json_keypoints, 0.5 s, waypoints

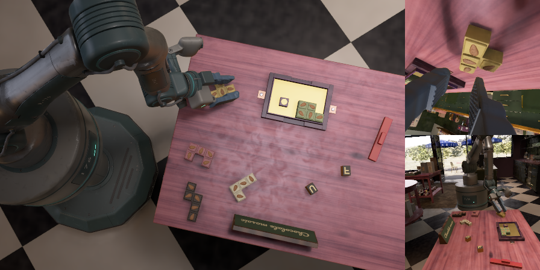R 475 310 48, 61 44 -66, -58 81 -1, 33. Base. Camera 513 -49 1272, -5 16 -99, 96 28 -1
{"arm": {"points": [400.9, 257.1, 126.5, 490.1, 288.1, 47.8, 459.3, 331.0, 47.5]}, "base": [0.0, 0.0, 0.000]}

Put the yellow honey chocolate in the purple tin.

{"arm": {"points": [409.4, 262.5, 112.1, 498.7, 293.5, 33.6, 468.1, 336.5, 33.5]}, "base": [0.1, 0.0, 0.000]}
